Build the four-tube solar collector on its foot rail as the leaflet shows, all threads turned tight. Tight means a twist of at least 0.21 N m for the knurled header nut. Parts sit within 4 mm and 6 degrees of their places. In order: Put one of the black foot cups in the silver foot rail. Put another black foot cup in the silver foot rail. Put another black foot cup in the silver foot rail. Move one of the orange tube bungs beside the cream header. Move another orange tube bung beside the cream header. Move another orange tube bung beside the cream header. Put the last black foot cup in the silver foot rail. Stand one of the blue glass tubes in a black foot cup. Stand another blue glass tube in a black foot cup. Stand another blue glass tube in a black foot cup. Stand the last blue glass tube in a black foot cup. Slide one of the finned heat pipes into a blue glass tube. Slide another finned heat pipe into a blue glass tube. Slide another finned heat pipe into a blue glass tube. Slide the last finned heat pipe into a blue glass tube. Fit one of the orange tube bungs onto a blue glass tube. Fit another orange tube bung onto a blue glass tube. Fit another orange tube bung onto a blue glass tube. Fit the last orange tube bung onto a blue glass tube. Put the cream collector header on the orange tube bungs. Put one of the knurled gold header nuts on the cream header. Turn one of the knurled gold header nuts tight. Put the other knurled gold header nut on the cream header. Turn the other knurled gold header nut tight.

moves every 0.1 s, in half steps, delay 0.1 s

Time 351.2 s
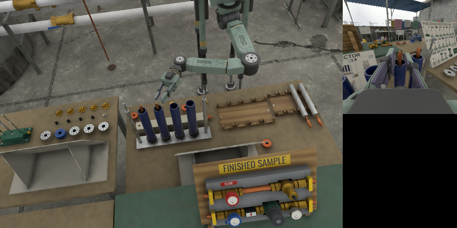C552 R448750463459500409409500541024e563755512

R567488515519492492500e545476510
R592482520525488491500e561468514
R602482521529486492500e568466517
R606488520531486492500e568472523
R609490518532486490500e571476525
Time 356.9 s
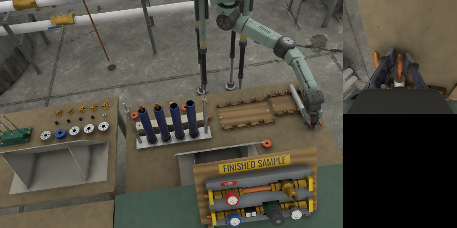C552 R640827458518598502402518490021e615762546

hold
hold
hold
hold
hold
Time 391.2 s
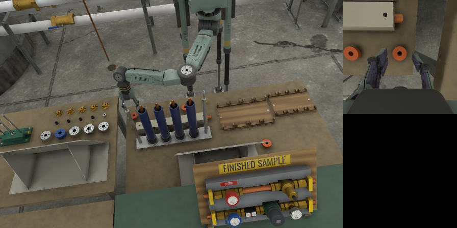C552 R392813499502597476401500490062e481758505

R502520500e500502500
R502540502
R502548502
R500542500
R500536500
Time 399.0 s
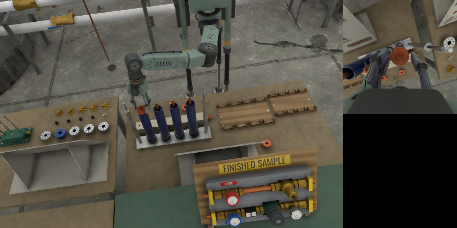C552 R424754453494597477403500525056e507722499

R500462500
R500446502
R500444502
R500460500
hold
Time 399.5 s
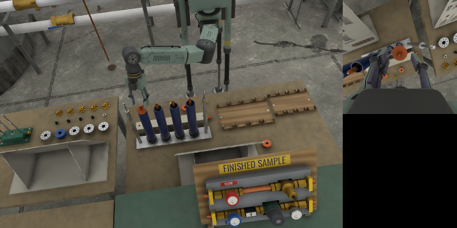C552 R424743453494597477403500525056e505717501

hold
hold
hold
hold
R503524521500496500506
R506548543502490498500e529518492
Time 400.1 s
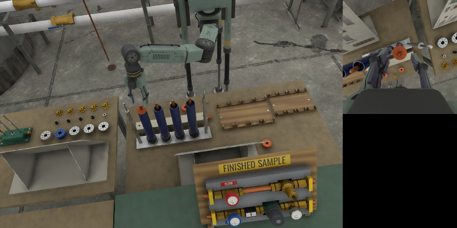C552 R424742453494597477403500524056e504716501

R509566558502486498500
R508572564502486498500e532528488
R509580568502486498500e535512494
R510582566502486498500e531508496
R512584564500488498500e527522493
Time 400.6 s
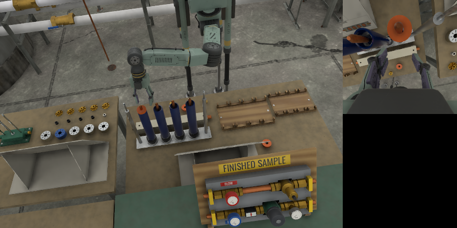C552 R426761469498597477401501512062e513722499

R512584560500490500500e521532493
R513586556498490502500e521536493
R513586554498490502500e517536494
R513588556498490502500
R511590556500490502500
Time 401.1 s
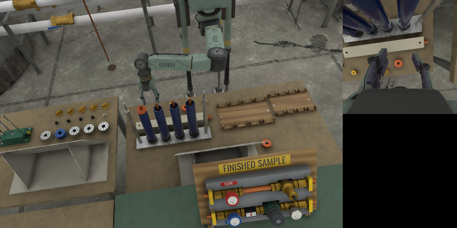C552 R429783484500597475400501503062e519729498

R509586552500490500500
R509588554502490500500e497540496
R507584551502490500500e494536497
R506576547502490500500e492536497
R503560539502492500500
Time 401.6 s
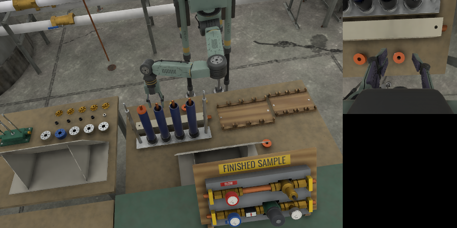C552 R432806498502597475400500493062e519740496

R503542527502494500500
R502522514
hold
hold
hold
R500520500
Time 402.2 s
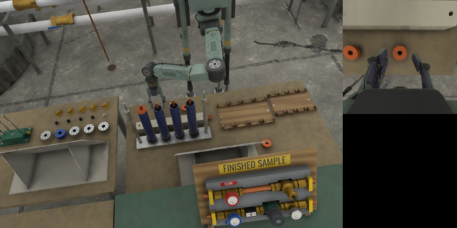C552 R432814503503597476401500490062e518746496

R500542502
R499550504
R500542502e498518502
R500534502e500510500
R500526500
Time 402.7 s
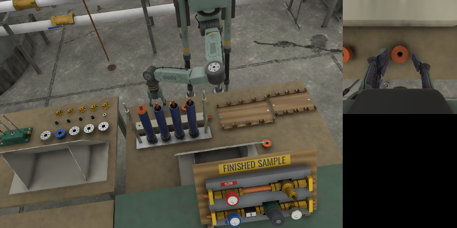C552 R432822504503597476401500490062e517750497

R500516500
hold
hold
R500498500500500500474
hold
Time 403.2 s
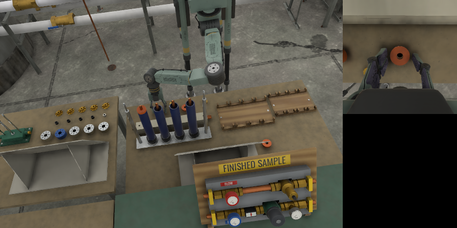C552 R432826504503597476401500490062e517752497

hold
hold
hold
hold
hold
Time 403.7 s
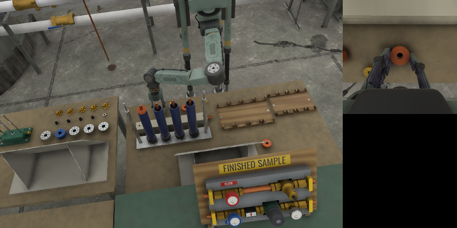C552 R432826504503597476400500490045e517752497

hold
hold
hold
R500464498
R503428492
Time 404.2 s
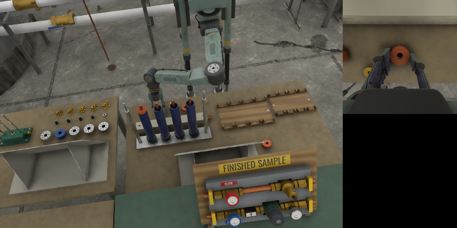C552 R432826504503597476401500490044e517752497

R504400484500502500500e514446498
R507396475500504498500e520440499
R511394465500506498500e522440501
R514394457500506498500e526446503
R514398457500508498500e524448505
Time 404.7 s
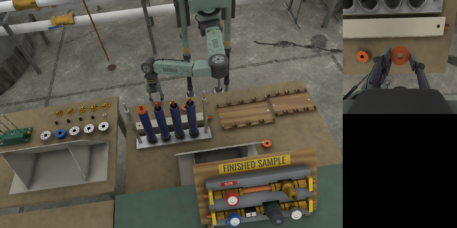C552 R434800498502597476400500493044e521739497

R514396453500510500500e523450507
R514398455498512502500e523454509
R512396453498512502500e521456509
R512398451498512502500e517458510
R510398451497514504500e515460510
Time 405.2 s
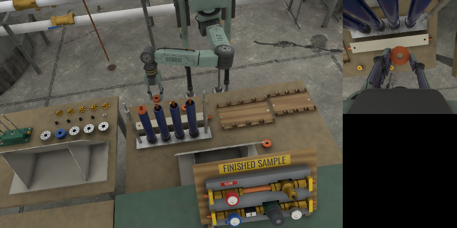C552 R438772486499597475400500503044e527727499

R510400451497516504500e513462512
R511398449497516504500e509462511
R513404445498514502500e501466510
R514412439498514500500e495466509
R514428427500512498500e483470508
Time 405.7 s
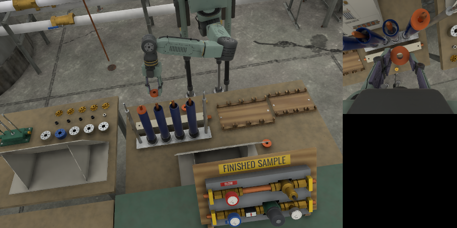C552 R441746472493596475401497517044e530717501

R512446421501510496500
R511470431501508496500
R508492451501506496500
R506514472
R501528490
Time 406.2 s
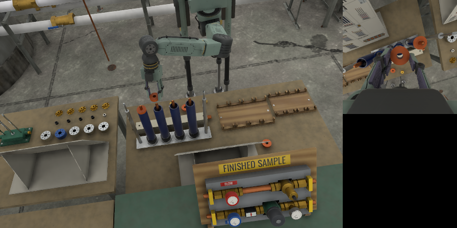C552 R444737456494597477403499525044e524712502

R500522498
R500510500
hold
R500500500
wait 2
R500508500
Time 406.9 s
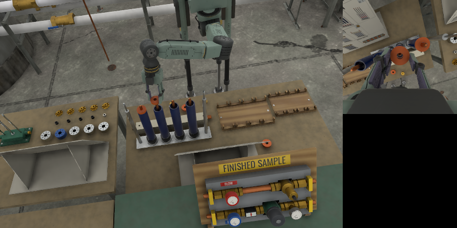C552 R444740455494597477403500524044e525715501

R502518502500500498500
R502526500
R500528500e508508499
R500534500
R500538502
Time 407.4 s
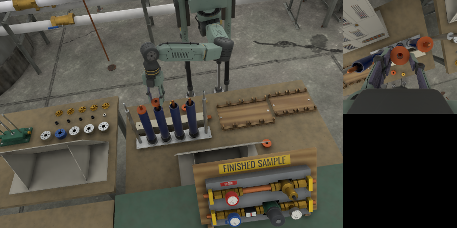C552 R444745455495597477403500524044e526717501

R500536502
R500526502
R500518500
R500516500
R500516500
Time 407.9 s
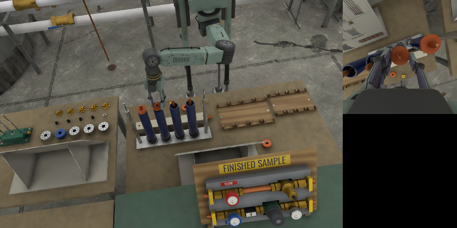C552 R444753455495597477403500524044e528721500

R500514500
R500512500502500500500
hold
hold
R500500500500500500500
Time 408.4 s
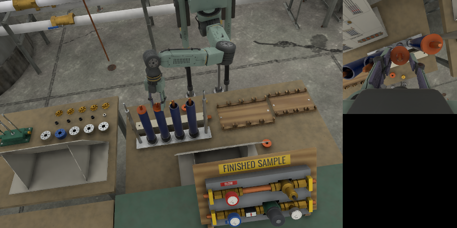C552 R444754455494597476403500524044e528722500

hold
hold
hold
R500502500500500500511
hold
hold
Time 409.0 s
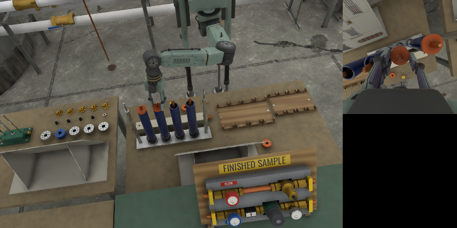C552 R444755455494597476403500524046e528722500

hold
R500490500
R500470500502500500500
R500452500
R500446500
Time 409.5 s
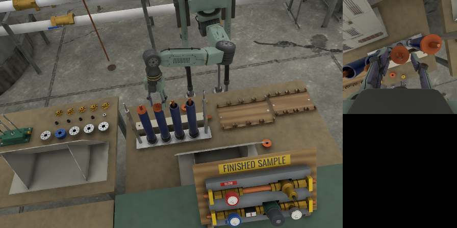C552 R444752455494597477403500524056e528721500

R500454500
R500474500
hold
hold
R503526525499488496506e512500502
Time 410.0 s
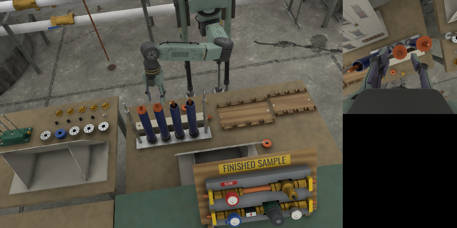C552 R444743455494597477403500524056e525717501

R508550549499476494500e520506501
R512566564499470494500e522512499
R517574569499468494500e528494506
R521580571499466494500e527492508
R525580568501468496500e524506503
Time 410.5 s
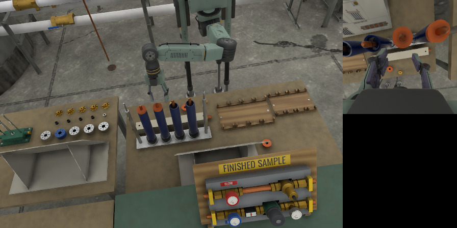C552 R446756467503597475400504505062e530717501

R530584564501468496500
R535584559500470498500
R537586559500472500500
R537586555502472500500e529534498
R537584553502472500500e528530500
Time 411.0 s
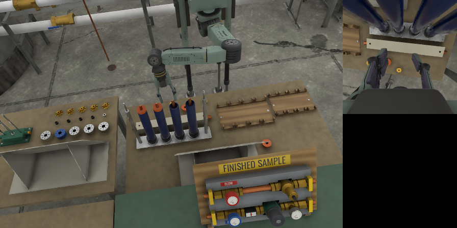C552 R454778484512596476403507477062e537722501

R539584554500474502500e528532502
R539584554499474504500e532540502
R540582552499474506500e532542504
R538582551499474506500e534544504
R536576547499476506500e531542506
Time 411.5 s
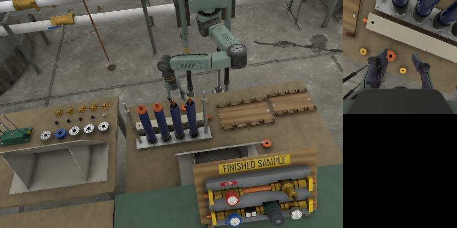C552 R464800498515597479411504454062e545732502

R529560538499482504500e526532505
R521542527499488504500e516522504
R510522513500494502500
R503508504
hold
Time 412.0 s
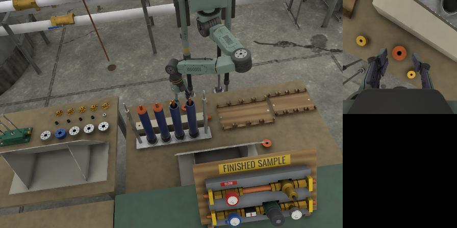C552 R471814507514597480419500442062e550739503

hold
R500520500
R502540500
R502548500
R500542500
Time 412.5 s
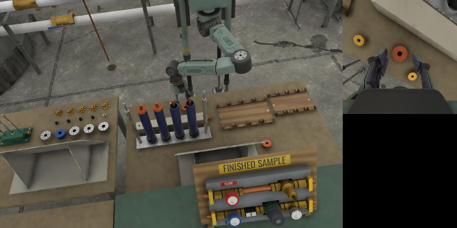C552 R471818507514597480419500442062e550742503

R500534500
R500524500
R500514500
hold
hold
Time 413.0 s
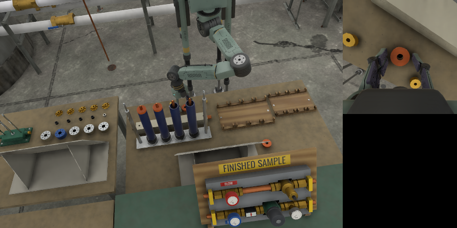C552 R471826507514597480419500442062e550747503

R500500500500498500474
Re498490498
R500500500500500500500
hold
hold
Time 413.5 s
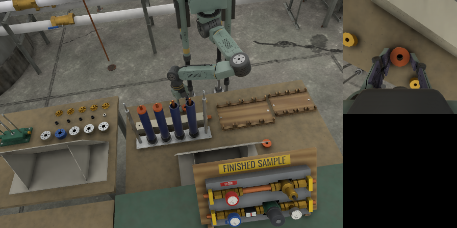C552 R471826507514597480419500441046e549746502

hold
hold
hold
hold
hold
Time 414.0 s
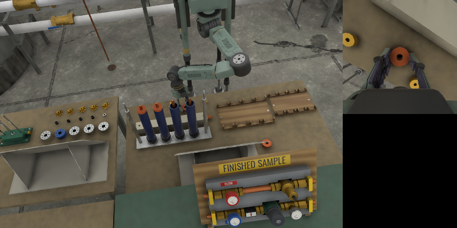C552 R471826507514597480419500441045e549746502

R498470500
R499434496500502498500
R500410488502506498500e505448507
R499402480504508497500e507442507
R496398471505512495500e503444506
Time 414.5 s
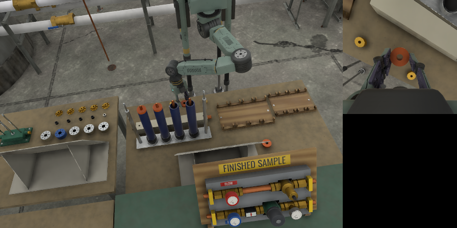C552 R471812505514597481417501444045e550740503

R494402467505516495500e499450506
R495406463505520495500e499454508
R493402461504522497500e499452510
R491402461502524498500
R493404461502524500500
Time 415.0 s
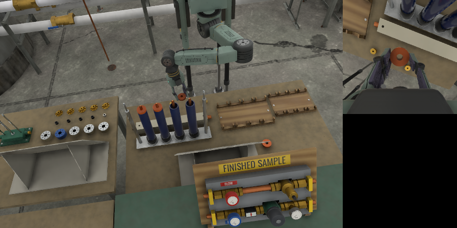C552 R470786496515597483409506458045e551726505

R494404457502528502500
R492406457501530504500
R492404457499530504500e501472508
R492408457499530504500e497472508
R490410450499530504500e491476505
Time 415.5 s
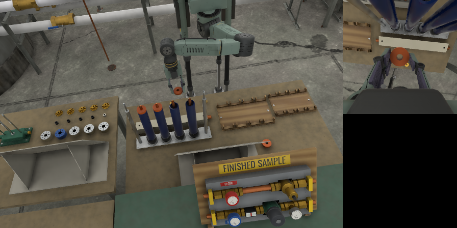C552 R467761485507598481402504483045e551719507

R489412442499532506500e486480502
R489424432497532504500e480484497
R488432422496532503500e474486495
R488448420494530501500e471490492
R490462422494526501500e471494492
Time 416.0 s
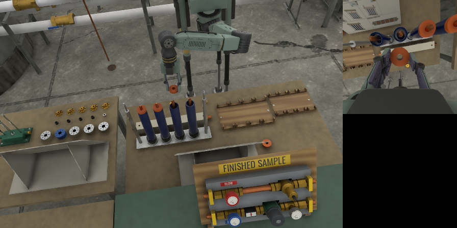C552 R465740468498598479401500511045e547714508

R492482440494518501500e481500493
R495500459496512501500e489504494
R497518479
R499526492498502500500
R500520500
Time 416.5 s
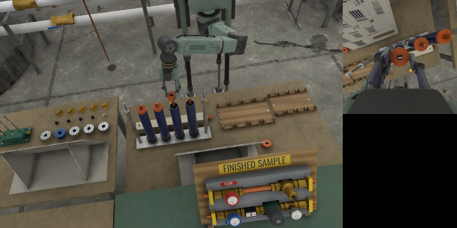C552 R463739457494597477403500524045e542714506

R500510500
R500502500
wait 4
R500498500
hold
hold
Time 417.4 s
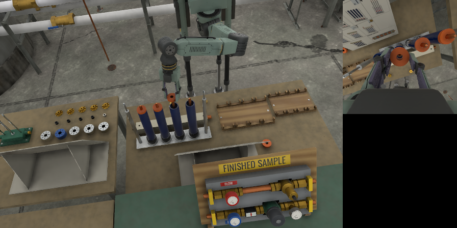C552 R463741457494597477403500524045e543715505

hold
R500508500
R500518500
R500524500502502500500
R500528500
R500534500
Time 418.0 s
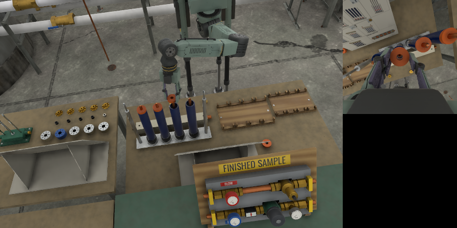C552 R463744457494597477403500525045e543717505

R502540502
R502534502
R502524500e510508501
R500518500
R500516500
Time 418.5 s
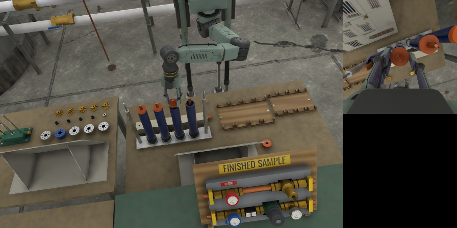C552 R463752457494597477403500525045e546722504

R500516500
R500514500
hold
hold
hold
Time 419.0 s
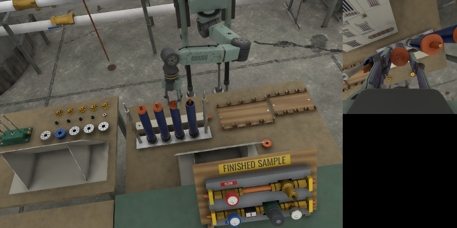C552 R463755457494597477403500525045e546723504

R500500500500500500500
hold
hold
hold
R500502500500500500511
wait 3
R500498500
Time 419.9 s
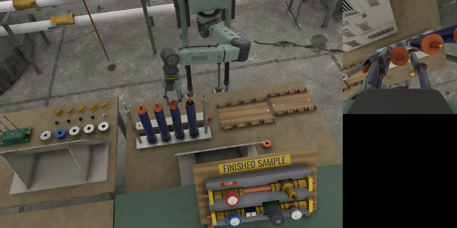C552 R463755457494597477403500525056e546723504

R500480500
R500456500
R498444500
R500446500
R500464500
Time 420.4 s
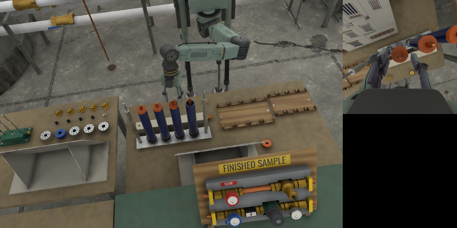C552 R463748457494597477403500525056e545720505

hold
hold
hold
hold
R528492486498496498506e515490508
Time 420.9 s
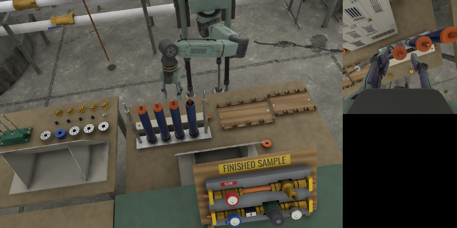C552 R463743457494597477403500525056e544718505

R558484471496494497500e532486516
R584482462497492496500
R594488460497492496500
R598496462497492496500
R599506467497490496500e553506525
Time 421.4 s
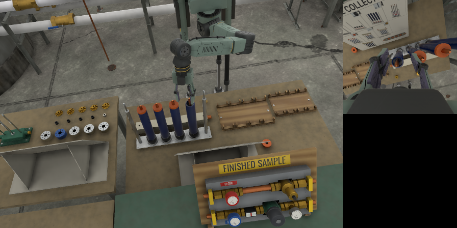C552 R481740449498597474402504519058e551716508

R601520471499490496500e557510528
R600530477498490498500e559518528
R597542482498490498500e561530528
R590552488498490500500e559534530
R588562493500492500500
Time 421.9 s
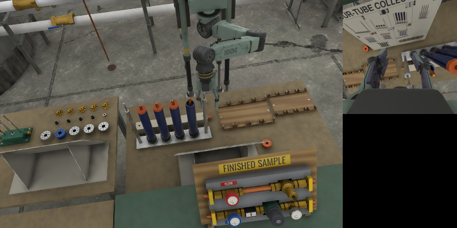C552 R507747443503596472401506510062e566720515

R583566499502492500500
R580570502502492500500
R576572502500492502500e548540536
R576574502500492502500
R577574500502492502500
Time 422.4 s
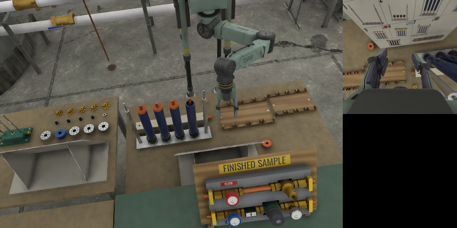C552 R528765442504596473400505503062e580732524

R577572500502494500500
R577572498502494500500
R575572496502494502500e528536534
R578574492500492502500
R576572490500494502500
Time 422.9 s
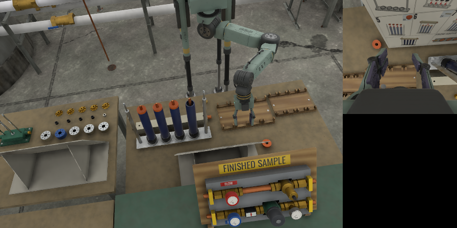C552 R549785442503597475400503497062e589743533

R578574490502494502500
R576572488502494502500
R574572487500494502500e508534517
R571568485e504530513
R567564484500496500500e501526508
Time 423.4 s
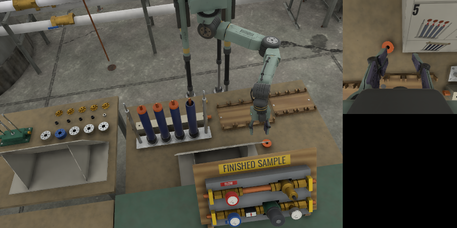C552 R568804439502597476400500492062e593754539

R554552487500496500500e499522506
R538536491
R519516496500498500500
R506506499
R500500498
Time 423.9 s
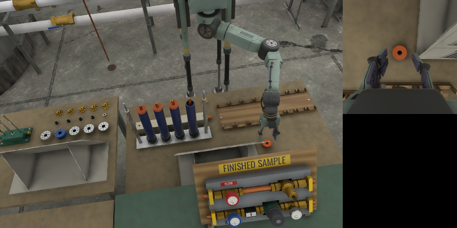C552 R579814436502597476401500490062e593759540

hold
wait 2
R500520500
R500540500
R500548500
R498542500
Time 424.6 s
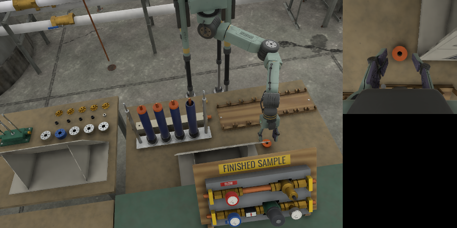C552 R579818436503597476401500490062e592761540

R498534500
R500526500
R502514500
hold
hold
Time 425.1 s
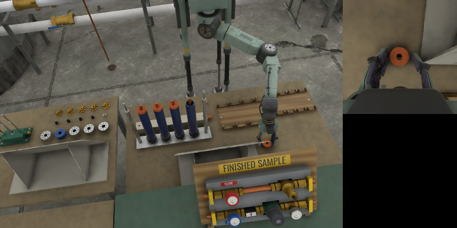C552 R579826436503597476401500490062e591766540

R500500500498500500474
Re504494503
hold
hold
hold
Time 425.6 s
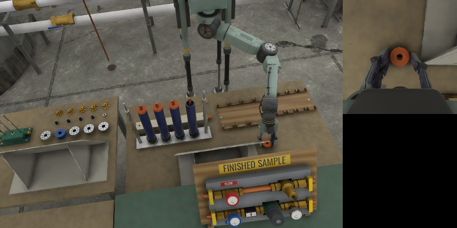C552 R579826436503597475401500490050e592765540

hold
hold
hold
hold
hold
